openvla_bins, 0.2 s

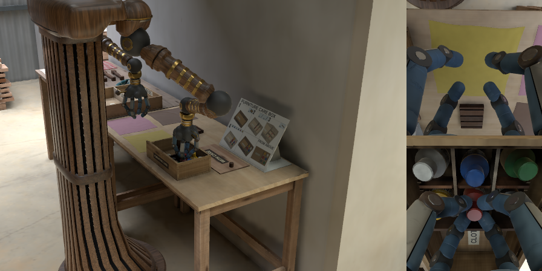R -97 101 2631, -7 88 46, -97 -16 16, 19, tips 0 -18 179, 19 1 178, 1 21 179, -20 0 179. L -380 -124 2887, -1 92 39, -98 -9 19, 50, tips 0 35 179, 35 0 178, 0 -35 179, -35 0 178. Base. Camera 2045, 1 -92 -39

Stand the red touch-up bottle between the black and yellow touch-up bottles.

128 131 129 128 128 128 5 127 128 128 128 128 128 128 128 128 128 128 128 128 128 128 128 128 128 65 128 128 128 128 128 128 128 128 128 128 128 128 128 128 128
